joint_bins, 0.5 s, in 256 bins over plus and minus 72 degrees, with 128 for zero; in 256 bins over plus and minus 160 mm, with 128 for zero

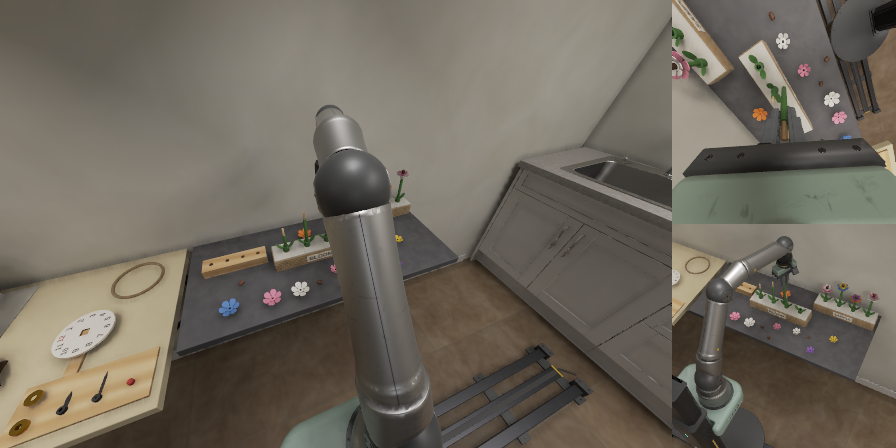R joints -7 27 -25 73 11 83 99, 593 -81 283, 0 1 -100, -90 43 1, 11. Torso joints 443. Base. Camera 12 120 665, 73 -27 -63, -35 -94 0

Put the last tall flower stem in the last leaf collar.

141 143 127 112 134 130 124 0 128 128 128 128
